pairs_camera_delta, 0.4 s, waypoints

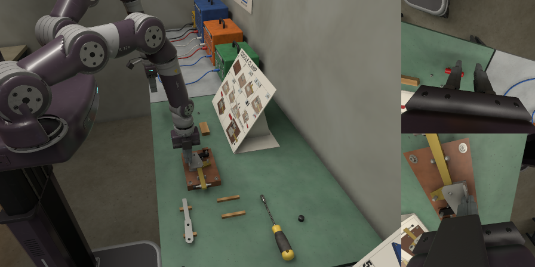R -46 91 1068, 7 80 59, -98 16 -11, 3. L -222 -215 1368, 5 81 59, -26 -56 79, 29. Base. Camera 758, -6 -80 -59

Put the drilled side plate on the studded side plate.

R: position x=+1 y=+0 z=+0 rotation rx=-0.2 ry=+0.0 rz=+0.1 grip=+15 | L: position x=+12 y=+6 z=-4 rotation rx=-0.5 ry=-6.5 rz=-4.7 grip=+3 | base forward=+0 left=+0 turn_left=+0.0
